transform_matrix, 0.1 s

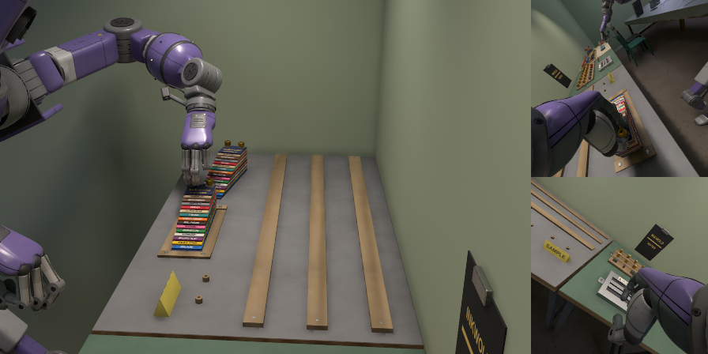R 349 -432 123, 0 0 -100, 100 0 0, 16, tips 17 25 107, 17 69 108, 6 44 74, -10 40 66. L 454 167 82, 0 -1 -100, -9 100 -1, 19, tips 15 -30 124, 24 -64 125, 7 -64 125, -10 -40 66. Base. Camera 706 -1086 558, -7 93 -35, 100 8 0
right matrix: 0.003 1.000 0.002 0.349 1.000 -0.003 -0.003 -0.432 -0.003 0.002 -1.000 0.123; gripper: 0.016; thumb: 0.017 0.025 0.107; index: 0.017 0.069 0.108; middle: 0.006 0.044 0.074; ring: -0.010 0.040 0.066
left matrix: -0.996 -0.088 0.000 0.454 -0.088 0.996 -0.009 0.167 0.001 -0.009 -1.000 0.082; gripper: 0.019; thumb: 0.015 -0.030 0.124; index: 0.024 -0.064 0.125; middle: 0.007 -0.064 0.125; ring: -0.010 -0.040 0.066
base: 0.000 0.000 0.000

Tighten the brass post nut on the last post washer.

right matrix: 0.003 1.000 0.001 0.348 1.000 -0.003 -0.004 -0.431 -0.004 0.001 -1.000 0.123; index: 0.017 0.068 0.108
left matrix: -0.887 -0.461 0.005 0.452 -0.461 0.887 -0.016 0.166 0.003 -0.016 -1.000 0.082; middle: 0.006 -0.065 0.125; ring: -0.010 -0.040 0.065
